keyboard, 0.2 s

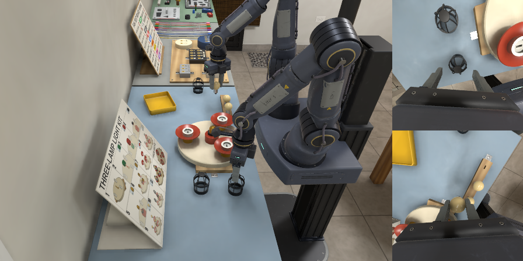R 107 699 1240, 0 100 1, 86 -1 51, 35. L 160 750 755, 0 100 0, 33 0 94, 74. Base. Camera 854, 1 61 79, 100 -2 0

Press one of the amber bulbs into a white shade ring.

R> a19 s41 q9 x10
